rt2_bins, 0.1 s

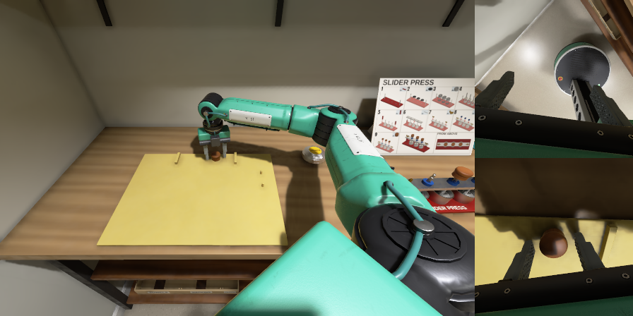R 640 -339 28, 1 0 -100, -42 -91 -1, 58. L 350 352 328, 0 0 -100, 0 -100 0, 110. Base. Head -37 42. Camera 121 -51 537, 59 -45 -67, -61 -80 0

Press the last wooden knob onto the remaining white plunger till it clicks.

0 128 128 128 128 128 128 196 128 128 128 128 128 128 0 128 128 128 128 128
